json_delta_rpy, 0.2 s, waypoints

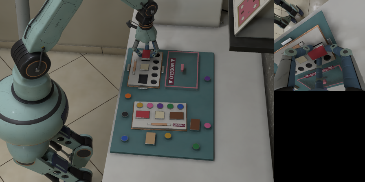R 409 212 44, 0 0 -100, 93 36 0, 39, tips 0 -28 147, 23 13 146, -24 13 147. Base. Camera 344 -1212 1408, 1 66 -75, 100 -4 -3

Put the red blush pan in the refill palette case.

{"arm": {"position": {"x": 1.1, "y": -0.3, "z": -4.6}, "rotation": {"roll": 0.0, "pitch": 0.1, "yaw": -0.5}, "grip": 0.17, "thumb": {"thumb_x": 0.0, "thumb_y": 4.5, "thumb_z": -1.7}, "index": {"index_x": -2.5, "index_y": -2.2, "index_z": -1.0}, "middle": {"middle_x": 5.1, "middle_y": -3.3, "middle_z": -1.0}}, "base": {"forward": 0.7, "left": 0.5, "turn_left": 0.0}}
